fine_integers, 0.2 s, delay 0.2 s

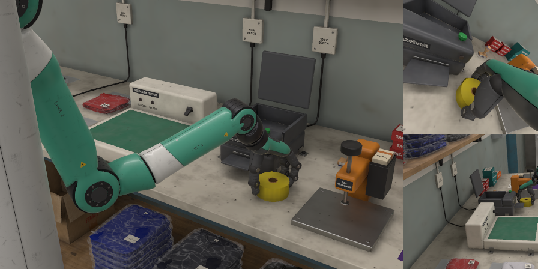R 291 -558 30, 0 0 -100, 34 -94 0, 80, tips 21 9 153, 30 109 155, 5 111 155. Camera -818 -186 729, 89 -15 -43, -18 -98 -2
29059,-55840,2956,-30913,-5499,-65,8020,2133,934,15318,2991,10918,15467,547,11071,15462

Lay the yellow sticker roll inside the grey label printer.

29055,-55838,8315,-30961,-5365,-75,6556,2227,2800,15203,2923,9636,15457,580,10218,15417
